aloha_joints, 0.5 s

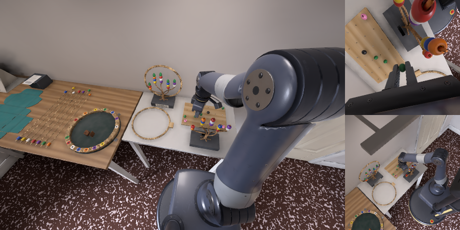R joints -17 24 97 0 59 -57, 435 113 177, 0 0 -100, -96 28 0, 16. Torso joints 498. Base. Camera 13 169 714, 58 12 -81, 20 -98 0
[-0.293, 0.411, 1.699, -0.004, 1.032, -0.995, 0.15, 0.498, 0.000, 0.000, 0.000]

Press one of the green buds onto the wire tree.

[-0.390, 0.229, 1.844, 0.001, 1.072, -0.927, 0.08, 0.498, 0.000, 0.000, 0.000]
